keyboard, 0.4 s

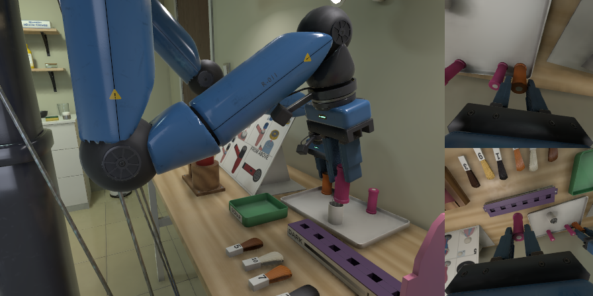R 205 165 446, 26 96 11, -34 -1 94, 24. L 318 314 802, 25 96 11, -39 0 92, 33. Base. Camera 377, -1 26 97, 100 3 0

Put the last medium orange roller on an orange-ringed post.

R> x3 L> r4 x5
